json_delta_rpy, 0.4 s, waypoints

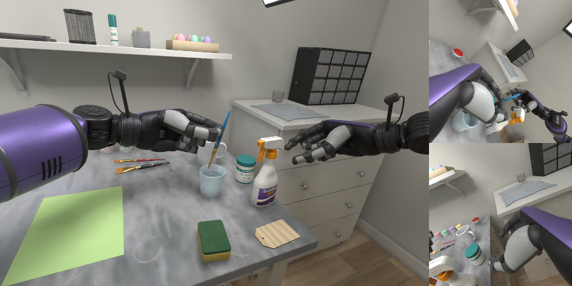R 741 -244 133, 35 75 -56, 90 -43 -1, 49, tips 26 30 218, 26 133 219, 11 76 130, -17 70 116, -38 68 105. L 766 30 218, -50 -86 -12, -86 48 15, 0, tips 29 -68 196, 32 -94 198, 11 -79 112, -18 -75 100, -38 -73 91. Camera 235 287 435, 84 -37 -39, -38 -92 6

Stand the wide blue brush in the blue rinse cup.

{"right": {"position": {"x": 0.3, "y": -0.1, "z": -0.9}, "thumb": {"thumb_x": 0.1, "thumb_y": 0.2, "thumb_z": 0.0}, "index": {"index_x": 0.0, "index_y": -0.3, "index_z": 0.0}, "middle": {"middle_x": 0.0, "middle_y": 0.3, "middle_z": -0.8}, "ring": {"ring_x": -0.1, "ring_y": -0.1, "ring_z": 0.0}, "little": {"little_x": 0.3, "little_y": 0.0, "little_z": 0.1}}, "left": {"position": {"x": 6.5, "y": 9.2, "z": -57.8}, "rotation": {"roll": -0.7, "pitch": 0.3, "yaw": -0.1}, "thumb": {"thumb_x": 0.1, "thumb_y": -3.9, "thumb_z": -1.8}, "index": {"index_x": 0.6, "index_y": 3.8, "index_z": -2.0}, "middle": {"middle_x": 0.0, "middle_y": 0.0, "middle_z": -0.1}, "ring": {"ring_x": -0.3, "ring_y": 0.1, "ring_z": -0.1}, "little": {"little_x": 0.8, "little_y": 0.0, "little_z": 0.1}}}
